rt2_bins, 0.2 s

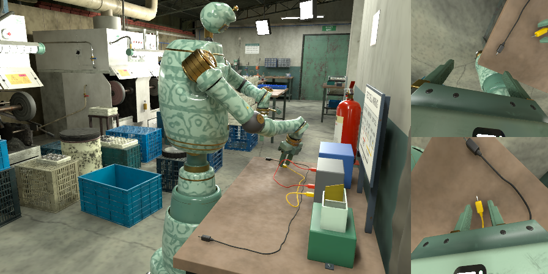R 422 84 22, -23 25 -94, 74 67 0, 36. L 308 246 116, 0 0 -100, 0 -100 0, 110. Base. Camera 284 -1446 510, -16 96 -23, 99 16 0

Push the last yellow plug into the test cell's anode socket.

0 128 128 123 128 129 129 171 128 128 128 128 128 128 0 128 128 128
